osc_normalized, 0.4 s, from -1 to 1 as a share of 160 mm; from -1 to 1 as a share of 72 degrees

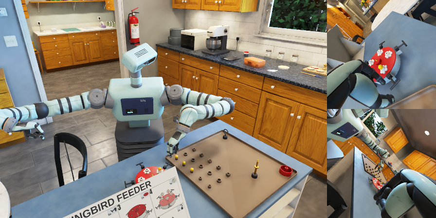R 480 -411 201, 0 43 -90, -1 90 43, 0, tips 18 37 67, 15 40 105, 5 37 63. L 499 166 87, 2 -1 -100, -70 71 -2, 14, tips 13 -20 104, 13 -58 106, 6 -37 62. Base. Camera 1341 47 752, -89 8 -45, 9 100 -1

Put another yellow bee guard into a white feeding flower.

[0.000, 0.000, 0.000, 0.000, 0.000, 0.000, 1.00, 0.000, 0.000, 0.000, 0.000, 0.000, 0.000, 0.000, 0.000, 0.000, -0.180, 0.087, -0.042, 0.002, 0.001, -0.214, 0.65, 0.000, 0.000, 0.000, 0.000, 0.000, 0.000, 0.000, 0.000, 0.000, 0.000, 0.000, 0.000]
